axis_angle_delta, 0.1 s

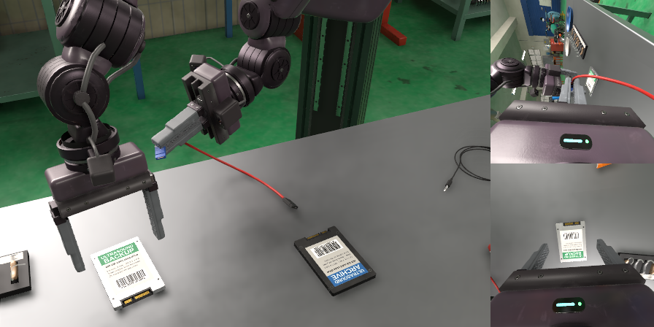R 696 -65 60, 14 21 -97, 81 -58 -1, 95. L 549 -81 115, 90 -36 -24, -21 12 -97, 5. Camera 1036 267 560, -70 -32 -64, -41 91 0

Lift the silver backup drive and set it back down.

right position: -0.1 0.1 -0.9; rotation: 0.50 -0.86 0.03 0.5
left position: 0.0 0.0 0.0; gripper: 0.0
